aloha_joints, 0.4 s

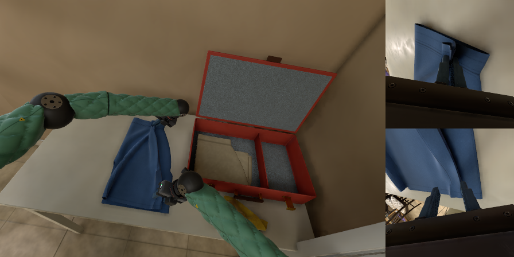R joints 69 64 -83 126 -84 63 -134, 577 -191 52, -10 49 -86, 16 -85 -50, 40. L joints 90 -1 -117 49 87 -104 58, 946 4 32, -11 63 -77, 14 -76 -64, 5. Torso joints 606. Base. Camera 357 -304 799, 64 10 -76, 30 -95 12
[1.574, -0.020, -2.041, 0.855, 1.524, -1.809, 1.019, 0.05, 1.212, 1.118, -1.452, 2.205, -1.468, 1.098, -2.337, 0.37, 0.606, 0.000, 0.000, 0.000]

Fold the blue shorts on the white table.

[1.576, -0.021, -2.041, 0.856, 1.524, -1.811, 1.019, 0.00, 1.304, 1.068, -1.495, 2.225, -1.569, 1.234, -2.208, 0.37, 0.605, 0.000, 0.000, 0.000]
